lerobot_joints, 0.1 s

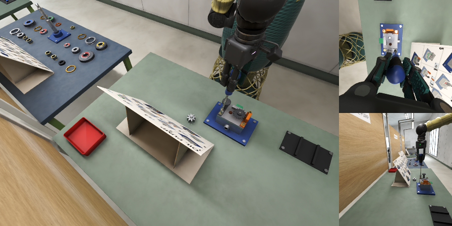R joints 161 -6 16 87 1 -73 133, 722 -22 281, 0 1 -100, 90 -44 0, 31. Torso joints 407. Base. Camera 1113 -22 674, -44 -29 -85, -43 90 -8
{"j1.pos": 161.1, "j2.pos": -5.7, "j3.pos": 15.8, "j4.pos": 86.6, "j5.pos": 0.8, "j6.pos": -73.5, "j7.pos": 132.9, "grip.pos": 27, "t1.pos": 406.9, "forward.pos": 0.0, "left.pos": 0.0, "turn_left.pos": 0.0}

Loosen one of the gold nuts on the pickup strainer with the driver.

{"j1.pos": 161.1, "j2.pos": -5.8, "j3.pos": 15.8, "j4.pos": 86.7, "j5.pos": 0.8, "j6.pos": -73.4, "j7.pos": 132.9, "grip.pos": 0, "t1.pos": 406.9, "forward.pos": 0.0, "left.pos": 0.1, "turn_left.pos": 0.0}
